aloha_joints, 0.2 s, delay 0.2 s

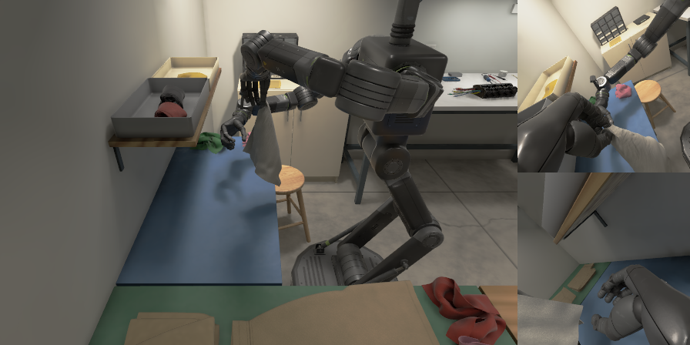R joints 40 27 -44 77 118 -49 6, 499 -5 1000, -40 89 -22, 91 41 -1, 27, tips 15 26 124, 21 68 125, 4 68 125, -13 68 121, -27 71 110. L joints 114 48 -101 103 132 -57 -31, 414 96 1181, -7 -12 -99, -19 98 -11, 0, tips 15 -43 123, 21 -55 126, 4 -54 125, -13 -49 122, -28 -51 109. Torso joints 369. Base. Camera 430 1033 1538, -1 -84 -55, -100 1 0
[1.991, 0.843, -1.770, 1.791, 2.311, -0.998, -0.543, 0.00, 0.015, -0.043, 0.123, 0.021, -0.055, 0.126, 0.004, -0.054, 0.125, -0.013, -0.049, 0.122, -0.028, -0.051, 0.109, 0.694, 0.477, -0.767, 1.336, 2.059, -0.848, 0.098, 0.28, 0.015, 0.026, 0.124, 0.021, 0.068, 0.125, 0.004, 0.068, 0.125, -0.013, 0.068, 0.121, -0.027, 0.071, 0.110, 0.369, 0.000, 0.000, 0.000]

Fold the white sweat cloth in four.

[1.921, 0.781, -1.708, 1.648, 2.422, -1.188, -0.822, 0.00, 0.016, -0.053, 0.119, 0.021, -0.046, 0.122, 0.004, -0.052, 0.124, -0.013, -0.049, 0.122, -0.028, -0.051, 0.109, 0.729, 0.446, -0.764, 1.264, 2.096, -0.973, 0.036, 0.28, 0.015, 0.026, 0.124, 0.021, 0.068, 0.125, 0.004, 0.068, 0.125, -0.013, 0.068, 0.121, -0.027, 0.071, 0.110, 0.369, 0.000, 0.000, 0.000]
